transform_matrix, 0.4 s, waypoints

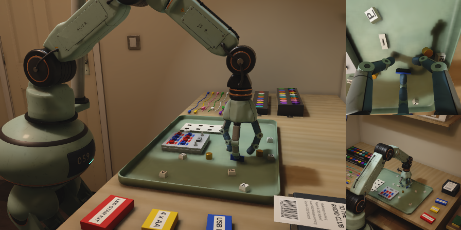R 563 15 27, 0 0 -100, 82 -57 0, 43, tips 0 -30 147, 26 15 147, -25 14 146. Base. Camera 644 -768 352, -32 91 -27, 95 32 -4
matrix: 0.569 0.822 0.000 0.563 0.822 -0.569 -0.001 0.015 -0.001 0.000 -1.000 0.027; gripper: 0.043; thumb: 0.000 -0.030 0.147; index: 0.026 0.015 0.147; middle: -0.025 0.014 0.146
base: 0.000 0.000 0.000

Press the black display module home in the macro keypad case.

matrix: 0.569 0.823 -0.001 0.564 0.823 -0.569 0.000 0.013 0.000 -0.001 -1.000 0.024; gripper: 0.045; thumb: 0.000 -0.029 0.146; index: 0.027 0.016 0.146; middle: -0.027 0.015 0.147
